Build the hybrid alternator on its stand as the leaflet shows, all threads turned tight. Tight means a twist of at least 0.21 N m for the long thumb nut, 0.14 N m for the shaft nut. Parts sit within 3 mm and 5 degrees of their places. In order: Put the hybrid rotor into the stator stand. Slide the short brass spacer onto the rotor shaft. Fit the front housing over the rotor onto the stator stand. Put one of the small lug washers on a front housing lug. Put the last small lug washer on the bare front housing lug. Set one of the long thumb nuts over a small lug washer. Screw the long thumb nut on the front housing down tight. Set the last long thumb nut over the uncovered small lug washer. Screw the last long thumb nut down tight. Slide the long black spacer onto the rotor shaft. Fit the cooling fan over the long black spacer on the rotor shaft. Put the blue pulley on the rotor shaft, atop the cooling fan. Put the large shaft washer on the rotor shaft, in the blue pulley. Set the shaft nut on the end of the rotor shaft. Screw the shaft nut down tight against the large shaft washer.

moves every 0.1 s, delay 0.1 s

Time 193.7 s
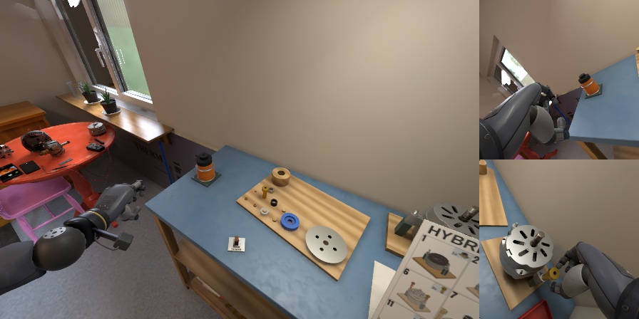C537 R673607319500600501507499600016t515523625i515565626m506543574r490540566l479539559e635567226 L424611341506582557492557418015t517475606i517432608m506456574r490460566l478461560e362569239

Rt500505500
Rt500505500
Rt500502500
Rt500507498i501489497
Rm500500498r500500498l500501498
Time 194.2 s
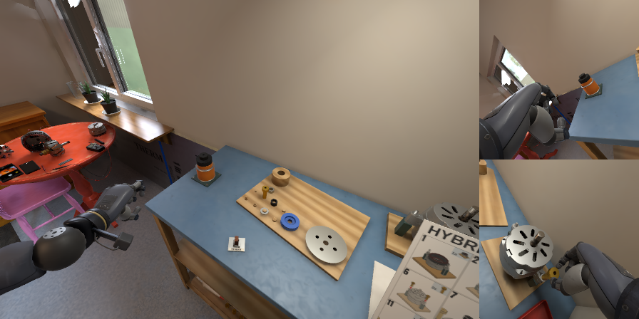C537 R673607319500600501507499600010t515529625i515566626m506543574r490540566l479539559e635568226 L424611341506582557492557418015t517475606i517432608m506456574r490460566l478461560e362569239

Ri502489497m500500497r500500497
Rt501505498l500500498
Rt500505499i501492498m500500497r500501498l500500498
Ri501492498r500501498l500500498
